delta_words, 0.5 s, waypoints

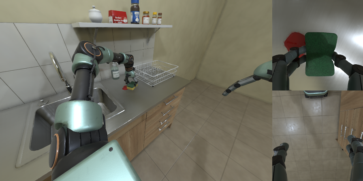R 435 226 261, 0 100 0, -62 0 78, 126, tips 0 -75 146, 12 74 147, -12 74 147. L -40 414 701, 10 98 15, 86 -1 -51, 48, tips 0 36 145, 12 -29 146, -12 -29 146. Camera 472, 0 57 82, 100 0 0

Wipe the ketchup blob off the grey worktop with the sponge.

R down 1 near 1 L left 86 down 10 away 58 ccw 6 close 14t500495500i500504499m500504499
